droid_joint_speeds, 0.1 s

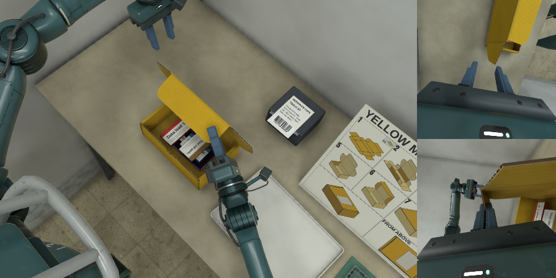R joints 47 26 -71 93 -140 -11 -98, 522 83 201, 46 87 18, 38 -1 -93, 2. L joints 105 36 -107 42 119 -93 -86, 601 333 250, -2 -25 -97, -100 3 2, 40. Torso joints 446. Base. Camera 193 -181 1072, 32 27 -91, 69 -72 3

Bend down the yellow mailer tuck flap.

[-0.01, 0.16, 0.36, 0.62, 1.09, 1.25, 0.27, 0.69, 0.01, 0.01, 0.00, 0.02, 0.00, 0.00, 0.01, 0.64, 0.002, 0.000, 0.000, 0.00]
